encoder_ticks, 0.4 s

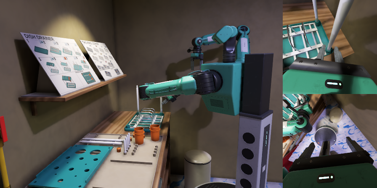R joints 162 37 -132 121 -39 79 -123, 399 -181 425, 0 0 -100, 0 -100 0, 110. L joints 78 14 -94 107 28 -96 100, 612 -19 135, 75 10 -65, 14 -99 0, 31. Torso joints 601. Base. Camera -530 1232 546, 74 -64 -19, -66 -75 -4
3894,2469,551,3421,1609,2945,646,110,2935,2212,976,3264,2365,954,3185,31,601,0,0,2048

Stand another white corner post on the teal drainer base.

3894,2469,552,3420,1609,2945,646,110,2935,2333,1044,3373,2503,920,3165,31,601,0,0,2048
